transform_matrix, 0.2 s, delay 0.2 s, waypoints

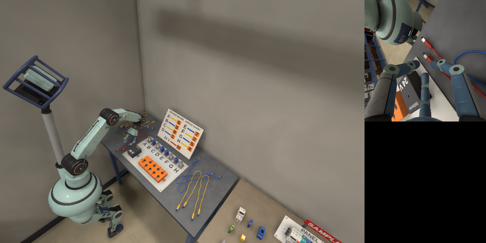R 378 113 51, -70 -14 -70, 69 14 -71, 25, tips 0 -21 147, 18 10 146, -17 10 147. Base. Camera -3 -928 1191, 55 54 -64, 74 -67 7
matrix: -0.203 0.689 -0.696 0.378 0.979 0.144 -0.143 0.113 0.002 -0.710 -0.704 0.051; gripper: 0.025; thumb: 0.000 -0.021 0.147; index: 0.018 0.010 0.146; middle: -0.017 0.010 0.147
base: 0.000 0.000 0.000

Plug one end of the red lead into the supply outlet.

matrix: -0.203 0.689 -0.696 0.359 0.979 0.144 -0.143 0.113 0.002 -0.710 -0.704 0.033; gripper: 0.027; index: 0.018 0.011 0.147; middle: -0.019 0.011 0.147
